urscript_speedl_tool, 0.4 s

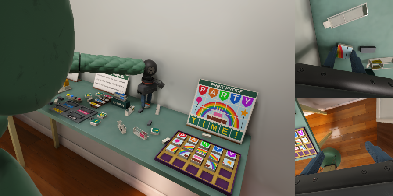R 587 217 391, 0 100 0, 85 0 -53, 110. L 27 489 969, 0 100 -1, -68 -1 -74, 35. Base. Camera 511, 3 42 91, 100 -7 0

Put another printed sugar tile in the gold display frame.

speedl(in_tool([-0.001, 0.000, -0.001, 0.00, 0.00, 0.00]), a=5) # right
rq_move(0) # right
speedl(in_tool([0.068, 0.022, -0.083, 0.01, 0.00, -0.27]), a=5) # left
rq_move(184) # left
set_base([0.000, 0.000, 0.000])
